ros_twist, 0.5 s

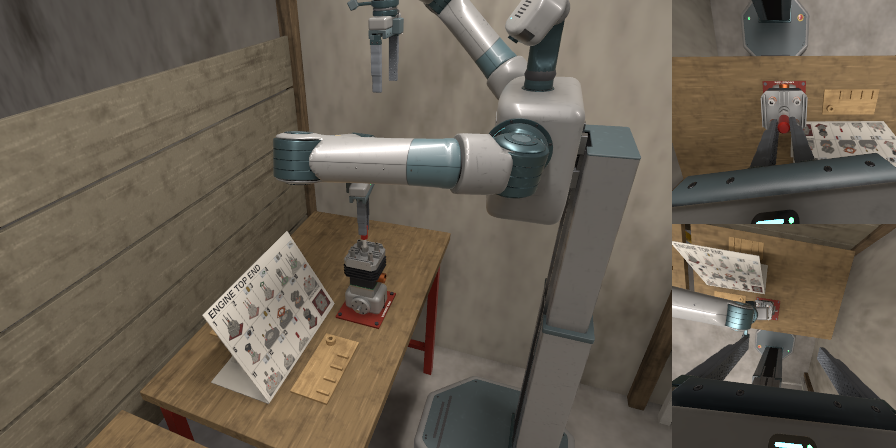R 438 -61 705, 0 0 -100, 0 -100 0, 128. L 465 70 304, 0 0 -100, -14 99 0, 21. Base. Camera 50 1110 977, 38 -78 -50, -91 -40 -6

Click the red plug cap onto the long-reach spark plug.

right_twist: {linear: {x: 0.000, y: 0.000, z: 0.000}, angular: {x: 0.00, y: 0.00, z: 0.00}}
right_gripper: {position: 0.128}
left_twist: {linear: {x: 0.000, y: 0.000, z: -0.035}, angular: {x: 0.00, y: 0.00, z: 0.00}}
left_gripper: {position: 0.000}
cmd_vel: {linear: {x: 0.000, y: 0.000}, angular: {z: 0.000}}
